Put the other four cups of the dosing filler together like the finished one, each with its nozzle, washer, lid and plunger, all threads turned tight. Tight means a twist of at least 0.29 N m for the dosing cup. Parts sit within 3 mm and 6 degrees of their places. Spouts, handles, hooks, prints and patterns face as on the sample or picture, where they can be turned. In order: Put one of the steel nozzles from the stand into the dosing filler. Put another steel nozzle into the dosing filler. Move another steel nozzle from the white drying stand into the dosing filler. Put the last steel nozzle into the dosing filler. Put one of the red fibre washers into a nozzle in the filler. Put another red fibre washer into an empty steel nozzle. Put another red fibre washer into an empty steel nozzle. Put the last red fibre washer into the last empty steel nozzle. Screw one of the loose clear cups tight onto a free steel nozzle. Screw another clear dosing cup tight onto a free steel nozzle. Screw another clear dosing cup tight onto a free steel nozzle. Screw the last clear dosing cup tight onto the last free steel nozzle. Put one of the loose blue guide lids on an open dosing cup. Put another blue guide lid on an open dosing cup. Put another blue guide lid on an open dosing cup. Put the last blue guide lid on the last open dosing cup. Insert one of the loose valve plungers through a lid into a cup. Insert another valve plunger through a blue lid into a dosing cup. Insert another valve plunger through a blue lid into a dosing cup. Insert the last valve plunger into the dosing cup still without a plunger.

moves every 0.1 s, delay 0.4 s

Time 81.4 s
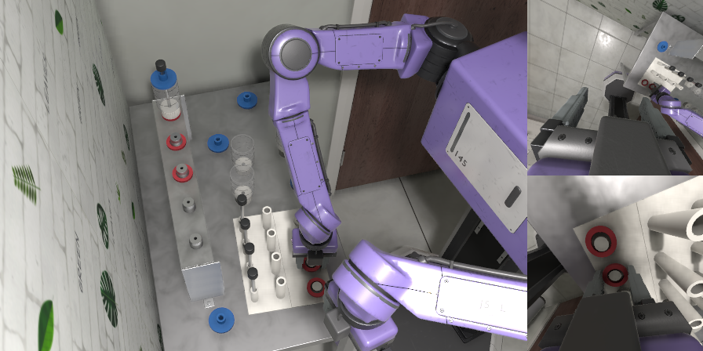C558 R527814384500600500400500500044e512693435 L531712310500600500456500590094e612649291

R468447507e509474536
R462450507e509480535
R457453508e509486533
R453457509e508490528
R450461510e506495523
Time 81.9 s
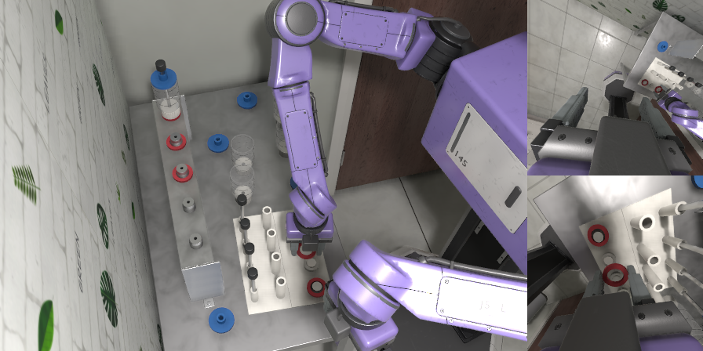C558 R522795385500600499400500500044e514681444 L531712310500600500456500590094e612649291

R448465510
R445470511
R443474511
R441479511
R440483511e495510496
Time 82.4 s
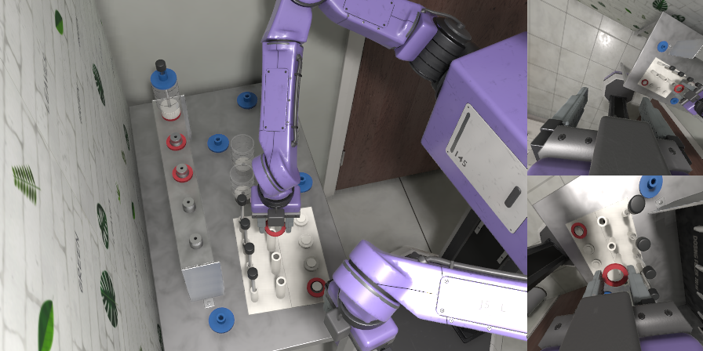C558 R506777389500600499400500500044e518674458 L531712310500600500456500590094e612649291

R441489512e493514492
R443494512
R454499509
R468502506
R483502503
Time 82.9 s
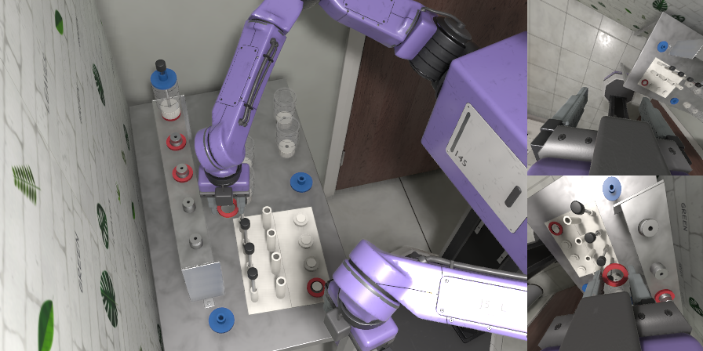C558 R479764394501600500400501500044e518676460 L531712310500600500456500590094e612649291

hold
hold
hold
hold
R501501500501500500500
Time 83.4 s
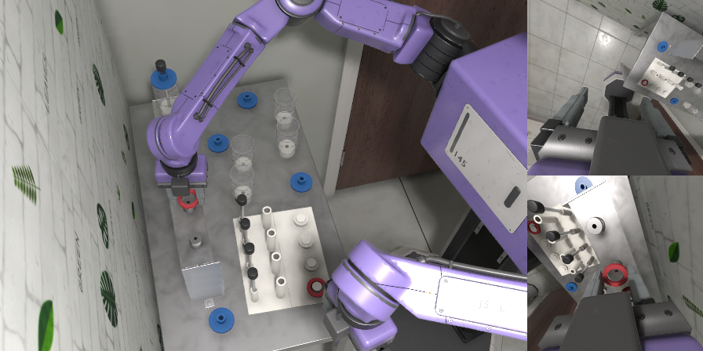C558 R461763398501600500400501500044e515681456 L531712310500600500456500590094e612650291

R501503500503500499500
R501509500
R501515500
R501520501
R500521501
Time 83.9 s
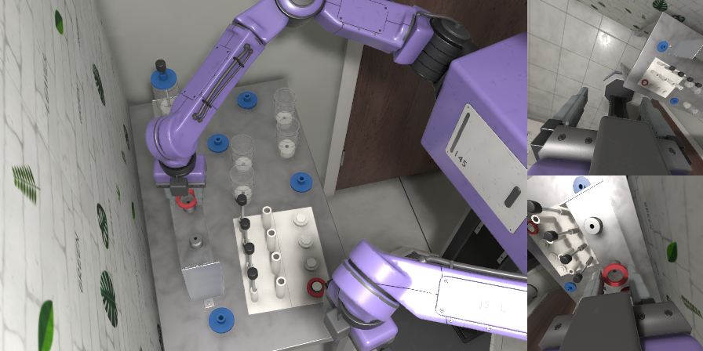C558 R460763398500600500400500500044e515681456 L531712310500600500456500590094e612650291

R500516501
R500510500500500500510
R500504500
hold
R500501500
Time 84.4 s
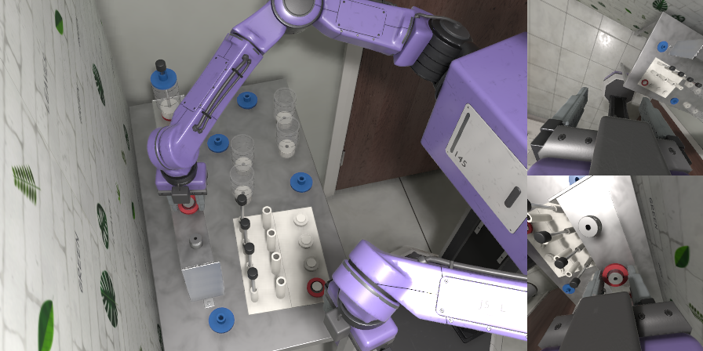C558 R460769398501600502400501500044e514683453 L531712310500600500456500590094e612650291

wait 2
R500493500
R501485500
R501476499e503491505
R505474498e504489506
R517479493e505488508
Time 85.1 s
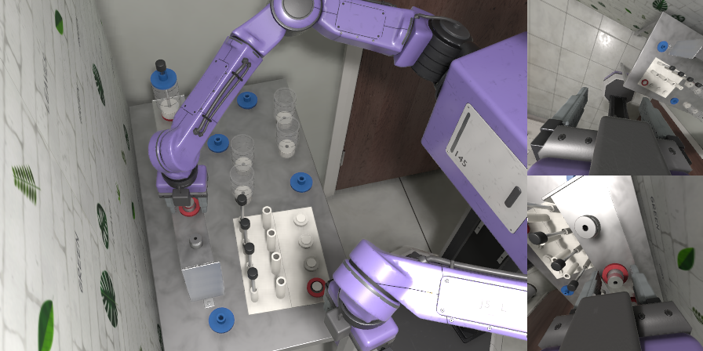C558 R460772398501600502400501500054e514684453 L531712310500600500456500590094e612650291

R531488487
R545497481
R555504478500500500500
R560509476
R561514475499500500500e503491495
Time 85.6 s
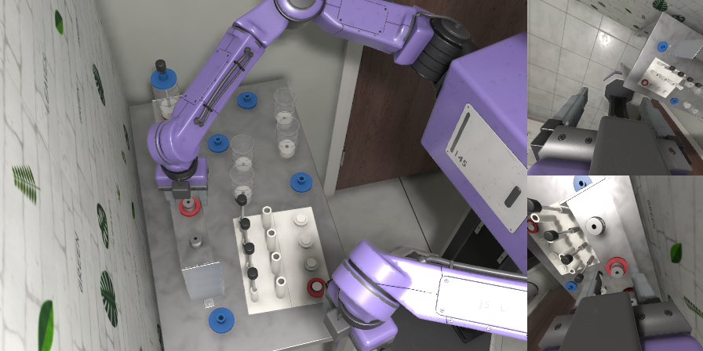C558 R462763398501600502400501500054e515680455 L531712310500600500456500590094e612649291

R560518476
R559522476
R557525477
R556528477e498501473
R554532478499500500500
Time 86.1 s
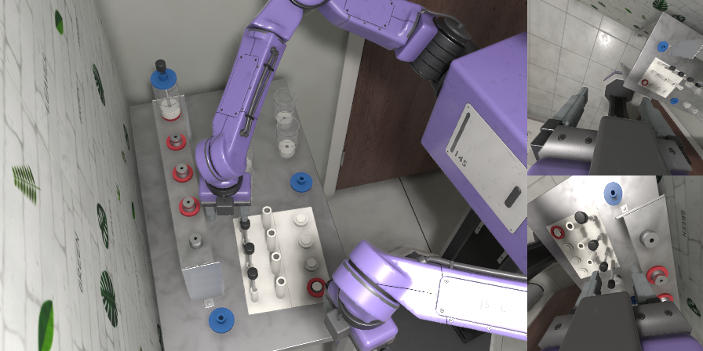C558 R485765388500600502400500500054e518674455 L531712310500600500456500590094e612649291

R552537479
R548542481
R543547483
R535551486e498525459
R527553489499500500500e498531464
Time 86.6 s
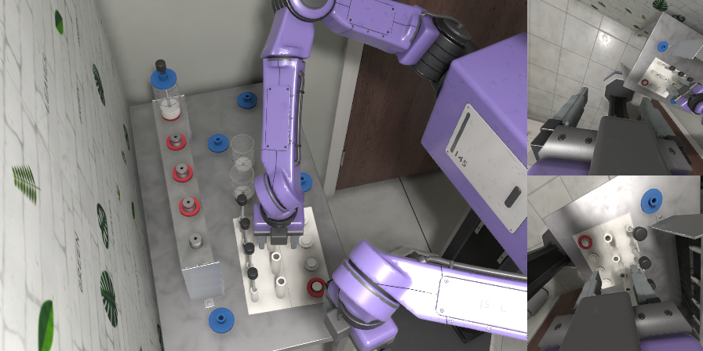C558 R507775378500600502400500500054e517673445 L531712310500600500456500590094e612649291

R517545493
R509533496
R503518498
hold
hold
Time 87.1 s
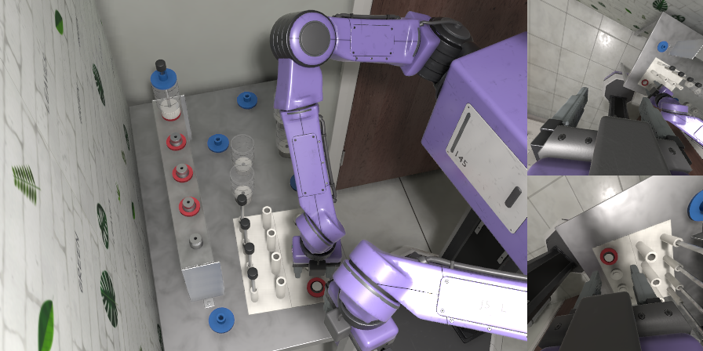C558 R527797370500600501400500500054e516681426 L531712310500600500456500590094e612649291

hold
R500506501
R500513501
R501520501499499500500
R500522500e498517496
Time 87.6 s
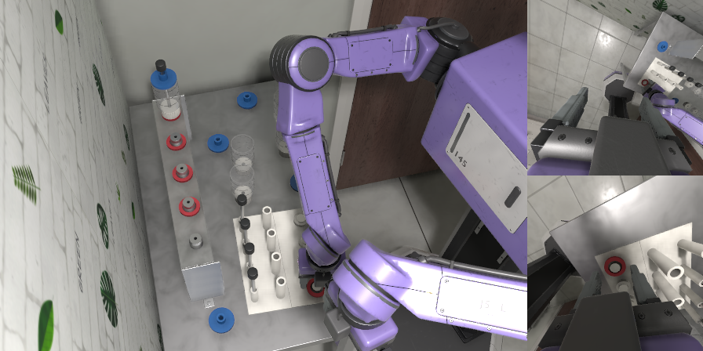C558 R529806369500600500400500500054e516687421 L531712310500600500456500590094e612649291

R500517500
R500510500
R500504500
hold
hold
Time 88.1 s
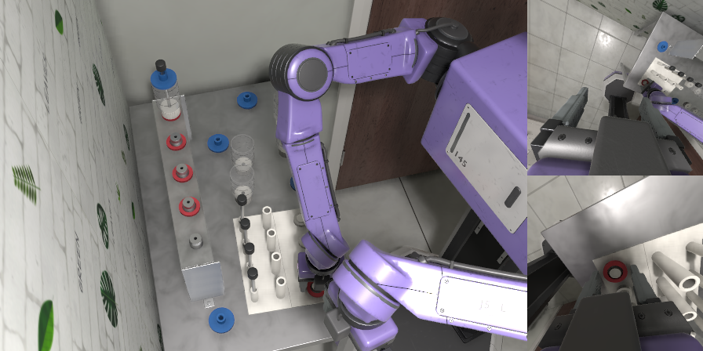C558 R529812369500600500400500499054e516690420 L531712310500600500456500590094e612649291

R500500500500500500485
hold
hold
hold
hold
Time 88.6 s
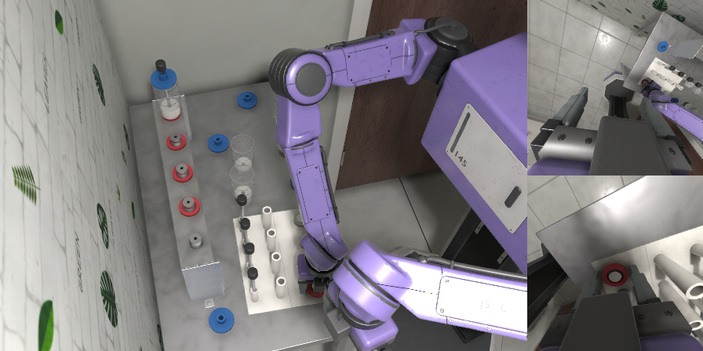C558 R529814369500600499400500499054e516693419 L531712310500600500456500590094e612649291

hold
R500492500
R500481500
R495463501
R489449502e500467524
R479441503e500466533
R471440504e500470537
R463443504e501476537
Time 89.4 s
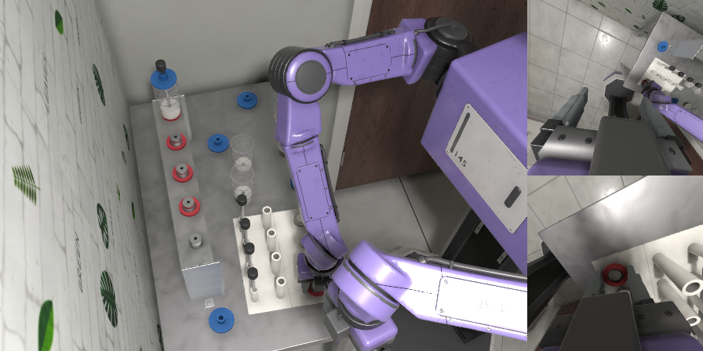C558 R529812369500600499400500499042e516691420 L531712310500600500456500590094e612649291

R457447505e501482535
R451452505e501488532
R447455506e501493527
R443461506e500498521
R441466507
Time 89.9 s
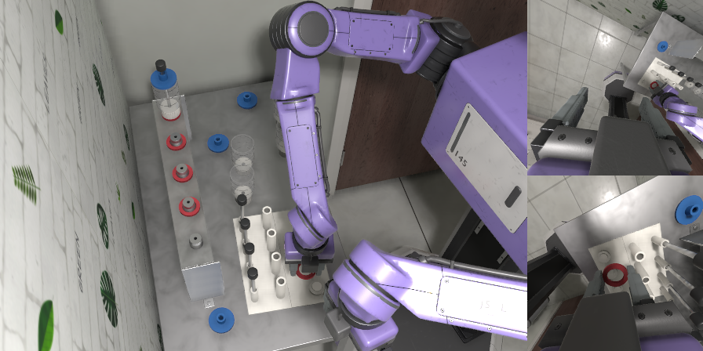C558 R520788370500600499400500499042e516677433 L531712310500600500456500590094e612649291

R438472507
R436477507
R435484507
R437490507e493519491
R448497506
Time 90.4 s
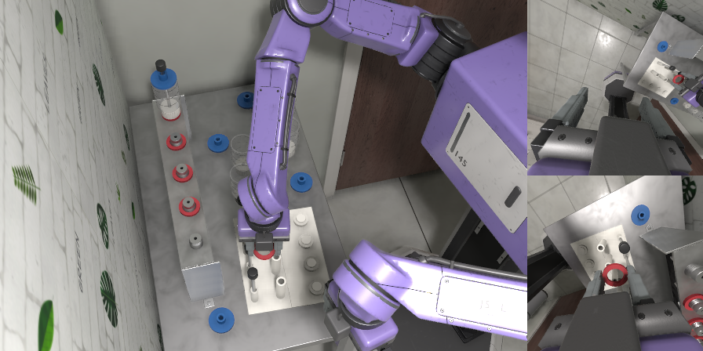C558 R497769373500600499400500499042e517674445 L531712310500600500456500590094e612649291

R463501505
R480502502
hold
hold
hold
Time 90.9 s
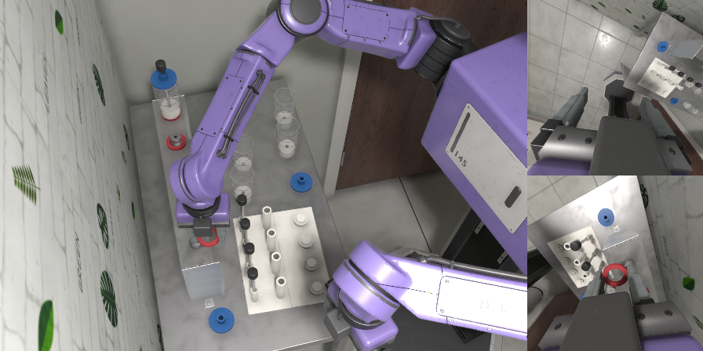C558 R470762376501600500400501499042e514680443 L531712310500600500456500590094e612649291

hold
R500502501502501499500
R500504501503501499500
R501510501
R501515500
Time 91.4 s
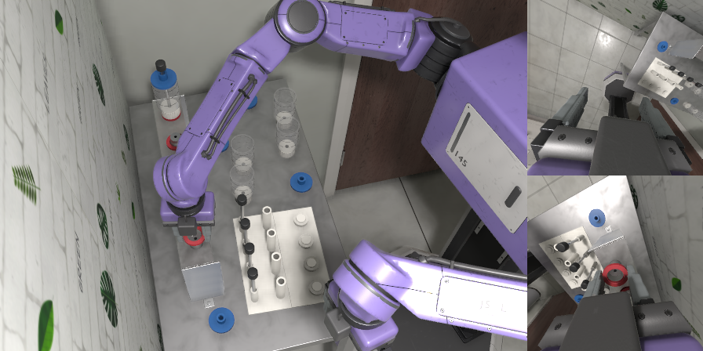C558 R465763377500600500400500499042e514682441 L531712310500600500456500590094e612649291

R501520500
R500521500
R500517500
R500510499500500500511
R500504500
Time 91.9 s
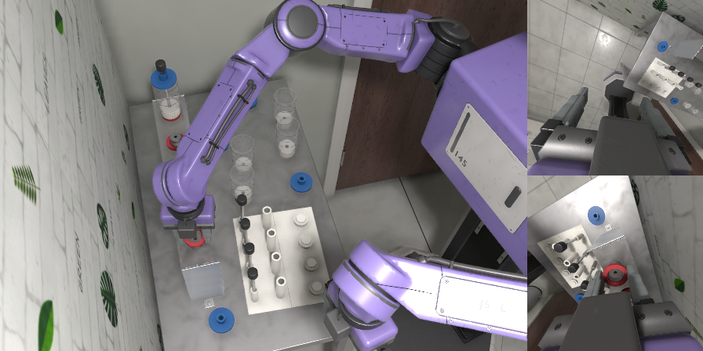C558 R465766377501600502400501500042e514683439 L531712310500600500456500590094e612649291

hold
hold
hold
hold
R500494500
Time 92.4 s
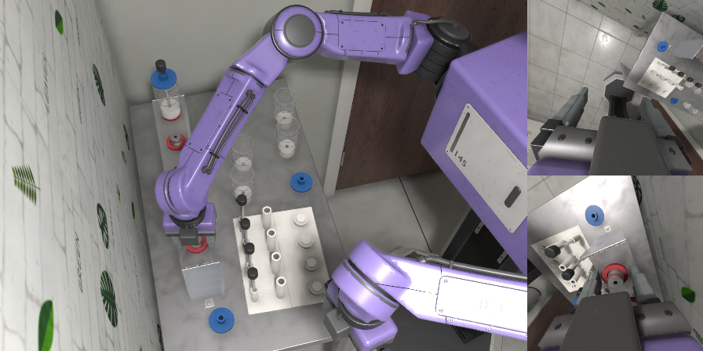C558 R465772377501600502400501500053e513686438 L531712310500600500456500590094e612649291

R501486502
R504475509
R508470520500500500516e504481527
R514473535e506480543
R518481548
R522493557499500500500
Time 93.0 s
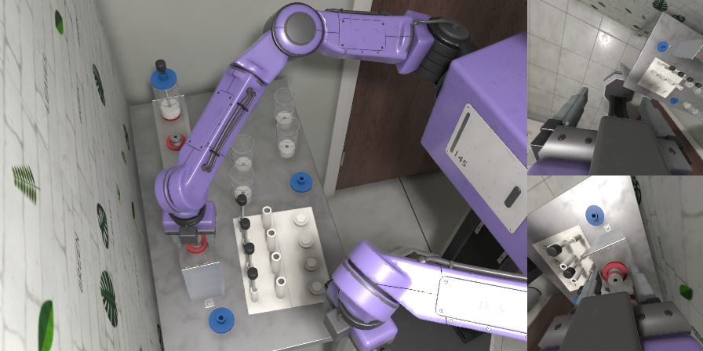C558 R465769377501600502400501500053e513685438 L531712310500600500456500590094e612649291

R523504560
R524514558
R523522557e516511556
R522528554
R521533553500500500500
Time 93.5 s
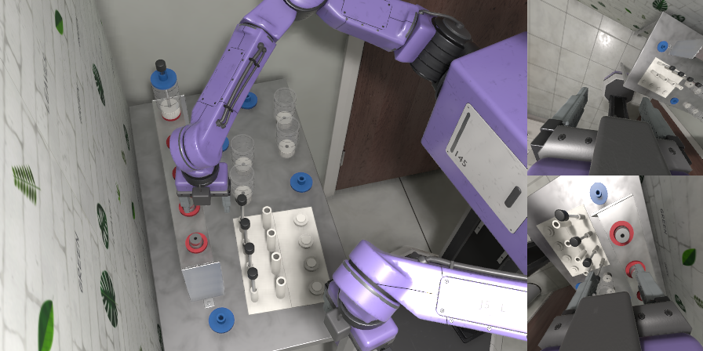C558 R472761395500600501400500500069e517677456 L531712310500600500456500590094e612649291

R520536549
R518537544499499500500
R514531533
R509523522
R505512511
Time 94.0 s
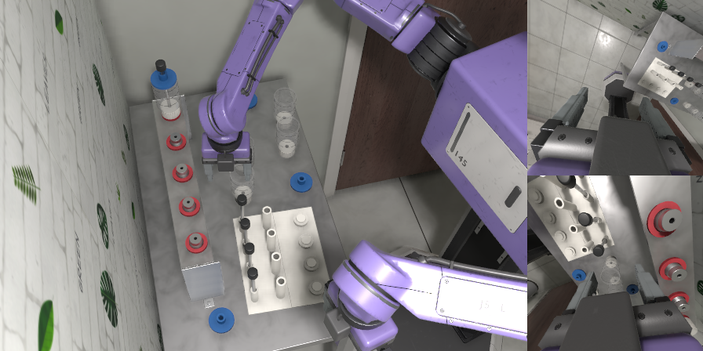C558 R481770417500600501400500500069e524681480 L531712310500600500456500590094e612649291

hold
R501501501
hold
hold
R500507500
